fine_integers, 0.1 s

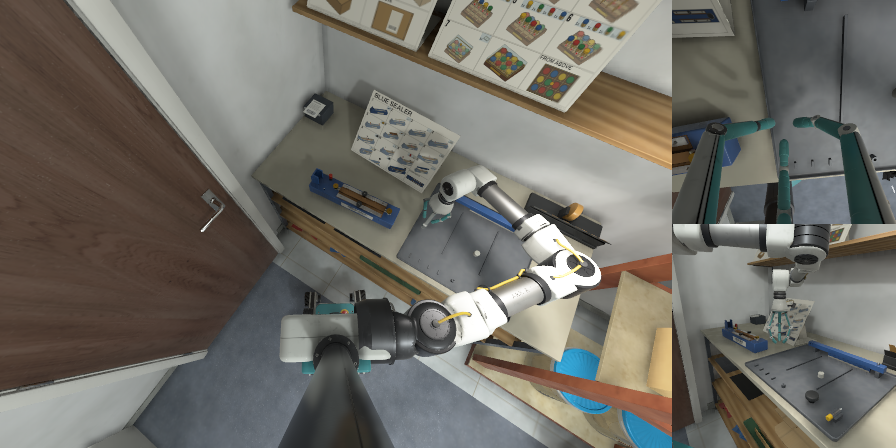R 437 -402 94, -2 0 -100, -94 -34 2, 32, tips 0 -22 200, 20 11 199, -20 11 200. Base. Camera 45 -12 1099, 36 0 -93, -3 -100 -1
43657,-40219,9421,25561,-18037,-325,3231,0,-2240,19975,1957,1120,19931,-1966,1138,19974,0,0,0

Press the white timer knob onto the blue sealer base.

39797,-46879,8271,25543,-18026,-161,3190,0,-2268,19987,1961,1133,19925,-1905,1117,19964,2,-5,2
